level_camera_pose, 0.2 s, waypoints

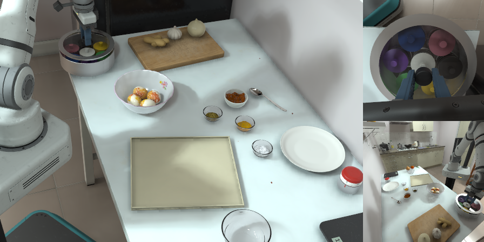R -271 991 1493, 0 100 1, -47 -1 89, 29. Base. Camera 1086, 5 67 74, 100 -7 0
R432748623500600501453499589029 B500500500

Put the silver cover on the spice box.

R433752623500600501453499589000
